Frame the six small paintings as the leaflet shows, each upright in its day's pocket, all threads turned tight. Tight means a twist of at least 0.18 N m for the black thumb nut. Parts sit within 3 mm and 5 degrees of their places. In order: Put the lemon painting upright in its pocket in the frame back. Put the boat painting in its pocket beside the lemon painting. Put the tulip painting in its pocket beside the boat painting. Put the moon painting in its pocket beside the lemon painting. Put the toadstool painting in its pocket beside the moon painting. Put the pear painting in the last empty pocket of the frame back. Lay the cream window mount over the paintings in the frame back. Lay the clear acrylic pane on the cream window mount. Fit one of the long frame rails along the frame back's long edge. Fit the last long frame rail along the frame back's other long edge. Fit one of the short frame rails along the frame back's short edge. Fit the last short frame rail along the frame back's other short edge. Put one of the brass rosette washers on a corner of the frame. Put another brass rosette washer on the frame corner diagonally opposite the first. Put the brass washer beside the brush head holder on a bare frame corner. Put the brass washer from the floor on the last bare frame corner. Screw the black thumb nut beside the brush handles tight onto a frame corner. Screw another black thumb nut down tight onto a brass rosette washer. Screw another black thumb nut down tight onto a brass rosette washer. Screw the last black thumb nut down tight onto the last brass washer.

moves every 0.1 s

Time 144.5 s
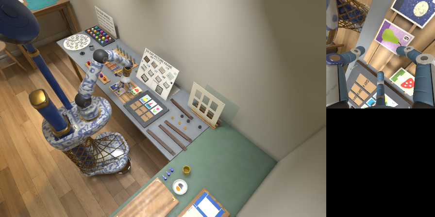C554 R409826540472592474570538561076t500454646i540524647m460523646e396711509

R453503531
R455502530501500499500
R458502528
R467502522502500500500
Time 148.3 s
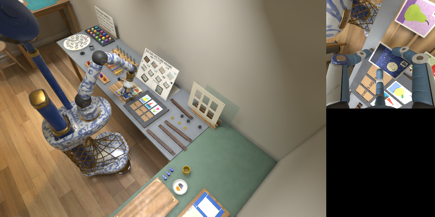C554 R422823519470591473569540559056t500467646i533517646m466517646e398707499

R539506460498500500500
R536509463498500500500
R531513468
R521517479
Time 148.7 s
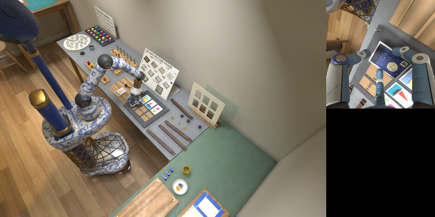C554 R435827505469591472569542559056t500467646i533517646m466517646e406711495

R511518490
R503512496
hold
hold
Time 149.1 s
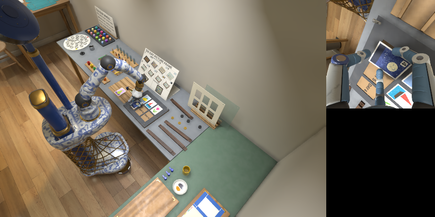C554 R437832503469591472569542559056t500467646i533517646m466517646e410714495

hold
hold
R500500500
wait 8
R499505500
R499509501501500500500
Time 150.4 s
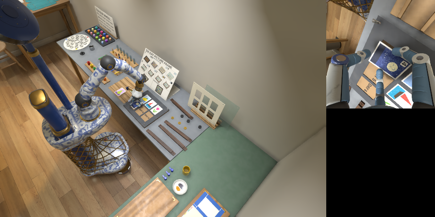C554 R437832503469591472569542559056t500467646i533517646m466517646e410714496

R499507501
R500502500
hold
hold
R500500500
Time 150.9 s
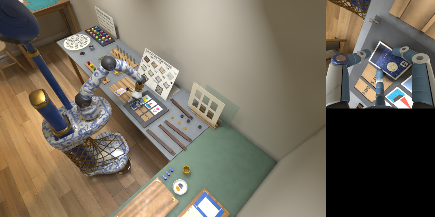C554 R437834503469591472569541559056t500467646i533517646m466517646e411715496

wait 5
Rt500497500i497500499m504501499
R500499500t500491501i502504500m498504500
Rt500488501i506506500m495506500
Rt500490501i507506500m494505500
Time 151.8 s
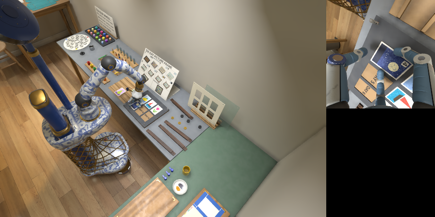C554 R437834503469591472569541559064t500460646i535520646m465520646e411715496

Rt500494500
Ri502502500
Ri501501500
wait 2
R500491501
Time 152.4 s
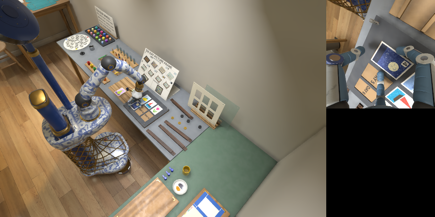C554 R437834503469591472569541559075t500454646i539523646m460523646e411715496

R500483505
R499483516501500500500
R497487527501500500500
R497492539501500499500
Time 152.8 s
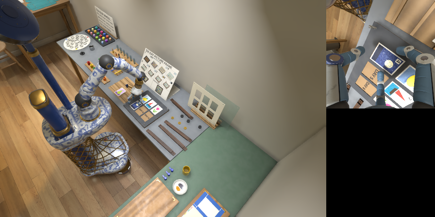C554 R437828509470591473569541559076t500454646i540523646m460523646e408713496

R496496546502500498500
R496499549
R496500549502501499500
R496501546502501499500
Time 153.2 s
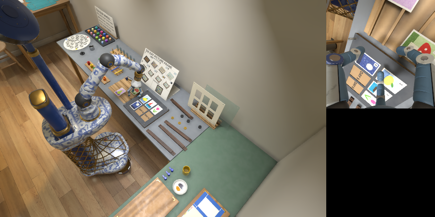C554 R435827529471592475570538560076t500454646i540523646m460523646e407716504

R496503541
R497503532502500499500
R498503523
R499501511
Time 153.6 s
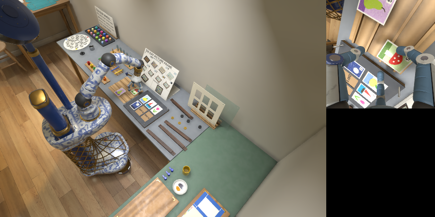C554 R434828542472593477571536560076t500454646i540523646m460523646e407721511

hold
hold
hold
hold
R501509500500500499500
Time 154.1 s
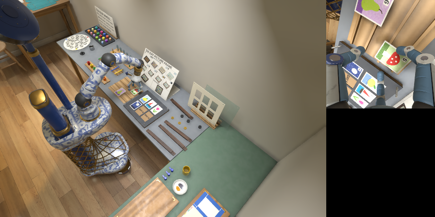C554 R434828544473593477571536560076t500454646i540523646m460523646e407721511

R501517501t500503500i498499500m502499500
R501520501t500508500i493496500m507496500
R500516500t500512500i490494500m510494500
R500510499t500512500i490494500m510494500
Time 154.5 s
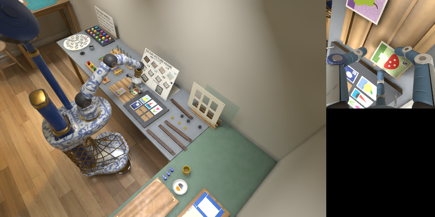C554 R434835544473594477571535560064t500461647i535520646m465520646e409725513

R500503500t500502500i497498500m503498500
Rt500502499i494498499m506498499
hold
hold
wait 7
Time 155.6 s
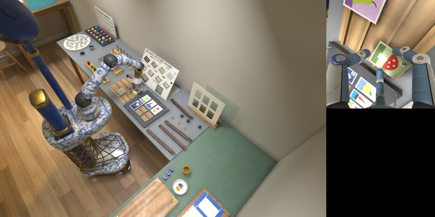C554 R434836544474594477572535561057t500466646i534518647m466517647e409725513

R499491499
R500482498
R503477490499500501500
R506480479
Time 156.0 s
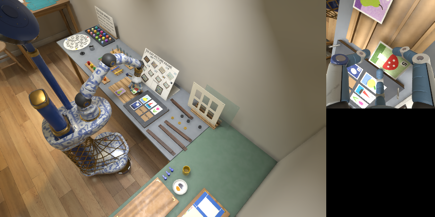C554 R435830543473594477571535560057t500466646i534518647m466517647e407722511

R510484467499500501500
R512488458499500501500
R514493452498500501500
R515496450498500501500
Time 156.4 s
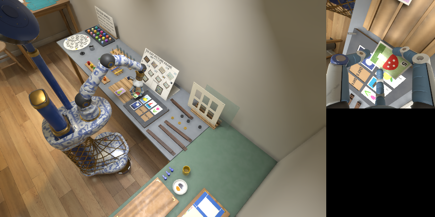C554 R440825524472593475571537560057t500467646i534518647m466517647e408716503

R515498450498499502500
R514499451
R515501450498500501500
R515503451498500501500
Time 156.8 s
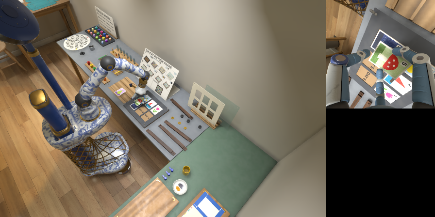C554 R446825503470592474570540559057t500467646i534518647m466517647e410714494

R513507456
R511510462498500501500
R507514475
R504515487
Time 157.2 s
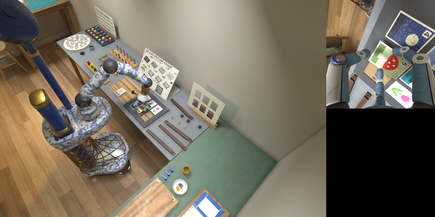C554 R450830489469591472569542559057t500467646i534518647m466517647e414716489

R501510495
hold
hold
R500500501
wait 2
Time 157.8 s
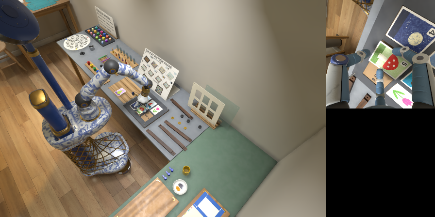C554 R450831489469591472569542559057t500467646i534518647m466517647e416717489

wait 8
R500502499500499500500
R499505499
R499507499500499501500
R499506499
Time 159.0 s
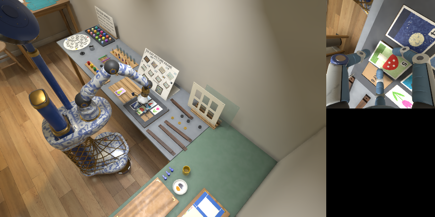C554 R450833488469591471568542559057t500467646i534518647m466517647e416718490

R500504499
hold
hold
hold
hold
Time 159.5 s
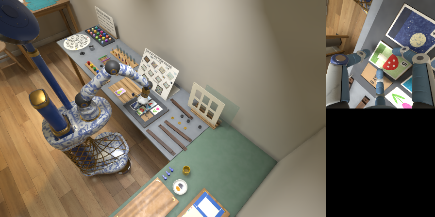C554 R450834488469590471568543559057t500467646i534518647m466517647e417719490

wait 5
Rt500499500i495499499m505500499
R500499500t500494501i500502500m500502500
Rt500489501i505505500m495505500
Rt500489501i506505500m494505500
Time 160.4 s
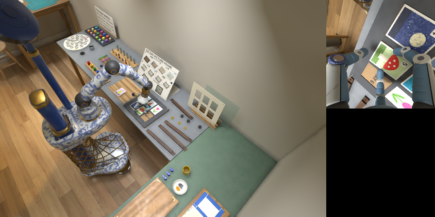C554 R450834488469590471568543559065t500459647i536520647m465520647e417718490

Ri506505500m494505500
Ri503502500m497502500
hold
Ri502501500
hold
Ri502502500
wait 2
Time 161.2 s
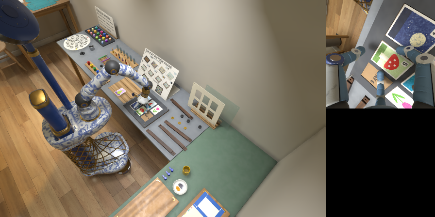C554 R450834488469590471568543560075t500454647i540523646m461523647e417718490

R498490501501500500500
R495480505
R485478514i499500500
R475483525500500499500i499499500
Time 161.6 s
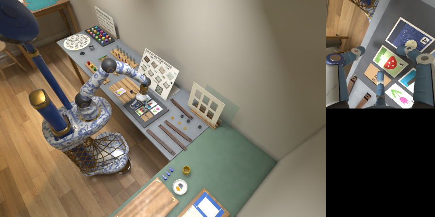C554 R446827492469591472568542560076t500454647i541524647m461523647e413714489

R467489534501499499500
R462494539
R459498540501499500500
R459500541501500499500
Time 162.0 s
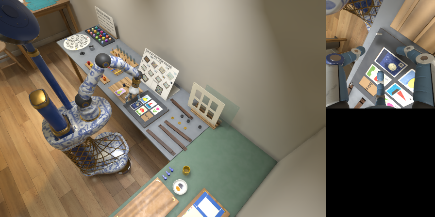C554 R430825508471592473568540562075t500454647i540523647m461523647e403708494

R459501541501500499500
R459502541501499500500
R459504541502499500500
R459504541502500499500
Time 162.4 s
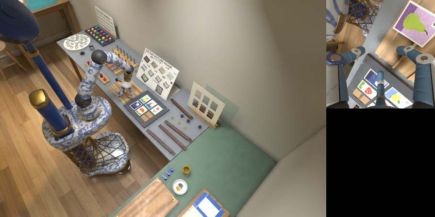C554 R415826523473593474568538563075t500454647i540523647m461523647e396707501

R461504539502500499500
R464504536
R472503528501499500500
R480502520
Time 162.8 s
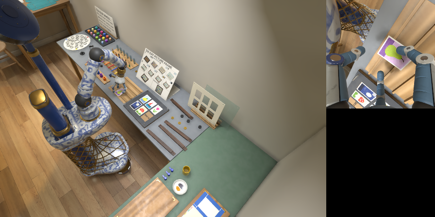C554 R399828539474593475568536564075t500454647i540523647m461523647e391708508

R489501510501500500500
hold
hold
hold
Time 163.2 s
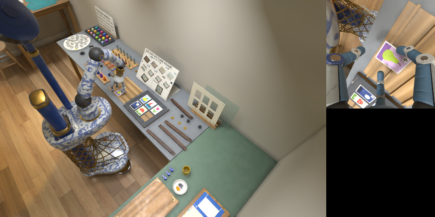C554 R397828541474593476568536564075t500454647i540523647m461523647e390708509

R502509501
R502517502t500503500i498499500m502499500
R502520502t500509500i493496500m507496500
R501516501t500512500i490494500m510494500
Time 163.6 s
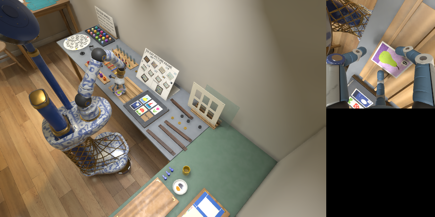C554 R398835541474593475568536564067t500459647i537521647m464521647e393711512

R500509500t500511500i490494500m510494500
Rt500503499i497498499m504498499
R500501499t500503499i494498499m506498499
Ri494498498m507498498
hold
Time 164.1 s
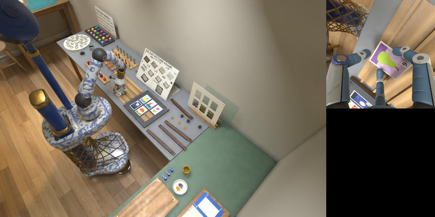C554 R398836541474594476568535564056t500468646i534517646m467517646e393713513

hold
hold
Ri493499499
Rm506499499
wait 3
R500490500
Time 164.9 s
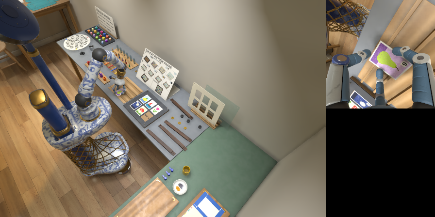C554 R398836541474594476568535564056t500468646i534517646m467517646e393713513

R501480498
R508476492
R516477484
R526482474499501501500
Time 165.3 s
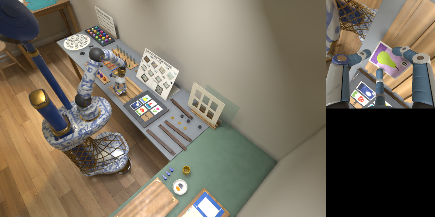C554 R403826537474594476568535564056t500468646i534517646m467517646e391708507

R532487466
R536491462
R537493462498500500500
R537495462498500501500
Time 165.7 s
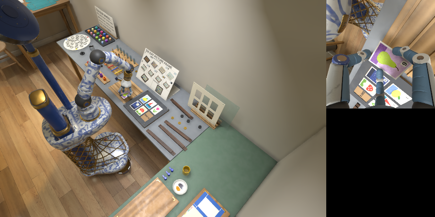C554 R418823521473593475568537563056t500468646i534517646m467517646e395705499

R537496462498501501500
R537498461
R537499461
R537500461499500500500
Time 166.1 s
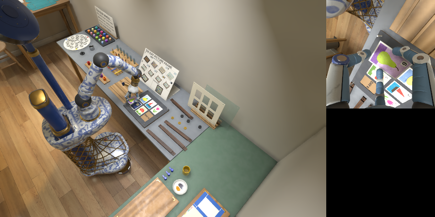C554 R433822505471592474569539562056t500468646i534517646m467517646e401706493

R537500461499501500500
R537502461498501501500
R537503461
R537505462
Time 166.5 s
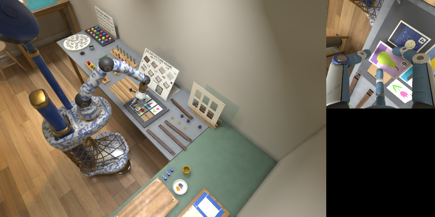C554 R447822491470591473569541560056t500468646i534517646m467517646e409711488

R536507462499500500500
R533511466
R528515471499501500500
R518517481
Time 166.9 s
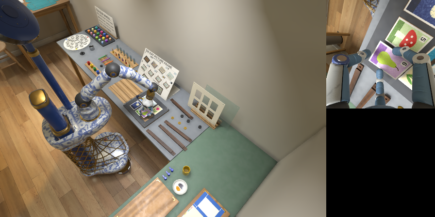C554 R462827475468591472569542559056t500468646i534517646m467517646e419718484

R509517490
R503511497
hold
hold
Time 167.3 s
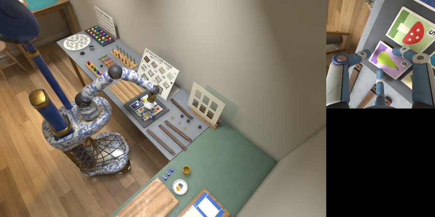C554 R463831474469591472569542559056t500468646i534517646m467517646e422722483

hold
hold
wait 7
R499506499
R498510498501499500500
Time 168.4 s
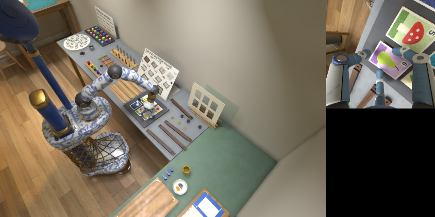C554 R463831474469591472569542559056t500468646i534517646m467517646e422722483

R499508498
hold
R500500500
hold
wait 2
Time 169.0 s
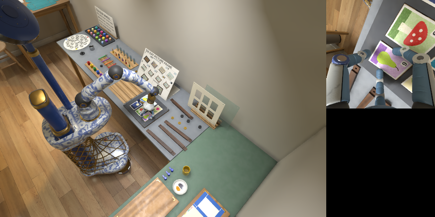C554 R463834473469591472568541560056t500468646i534517646m467517646e423723483

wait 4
Rt500499500i494499499
Rt500495500i497501499m502501499
Rt500490501i503504500m497504500
Rt500487500i505506500m494506500
Rt500490500i506505500m493506500
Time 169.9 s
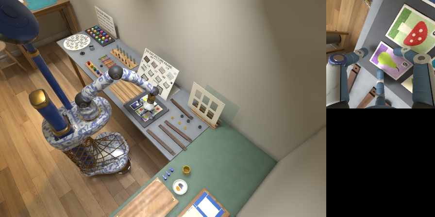C554 R463834473469591472568542560062t500461646i535519646m466519646e423723483

Rt500495500m495504500
hold
R500500500i502502501m498502501
Ri502502501m498502501
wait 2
R500499500m498502500
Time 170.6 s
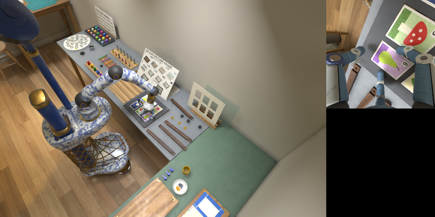C554 R463834473469591472569541560075t500454646i540523647m460522647e423723483

R500494500e501494497
R500486500e501485498
R500479500i499500500m501500500e501479499
R500478500i499499499m501499500e500478500
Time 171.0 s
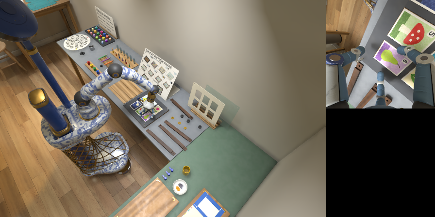C554 R463829473469591472568541560078t500454646i541524647m459524647e423717482

R500482500e501482500
R500490500m501499500e501490500
Re500497500
hold
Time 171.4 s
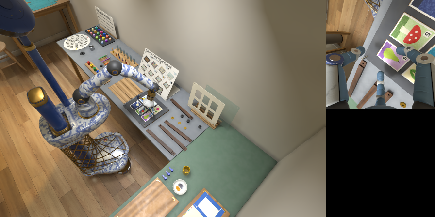C554 R463824473469591472568542560076t500454646i540523646m460523647e423712482

hold
hold
B500499500
B501496500
B502490500
